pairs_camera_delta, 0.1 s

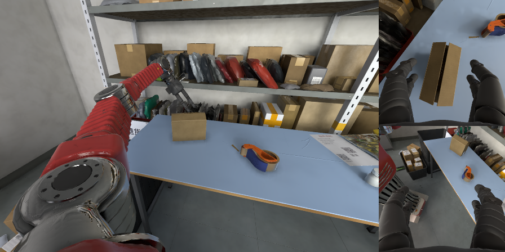R 406 73 122, -50 29 82, 65 -50 57, 126, tips 18 -74 147, 18 74 147, -18 74 147, -18 -74 147. L -11 -127 847, 54 65 54, 27 47 -84, 108, tips 18 65 149, 18 -59 151, -18 -61 149, -18 64 149. Camera 1282, 0 -87 -49

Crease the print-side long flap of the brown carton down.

R: position x=+0 y=+0 z=+0 | L: position x=-13 y=-43 z=-29 rotation rx=+0.0 ry=+0.0 rz=+0.1 grip=+18 thumb thumb_x=+0 thumb_y=+9 thumb_z=-3 index index_x=+0 index_y=-14 index_z=-4 middle middle_x=+0 middle_y=-13 middle_z=-3 ring ring_x=+0 ring_y=+10 ring_z=-3
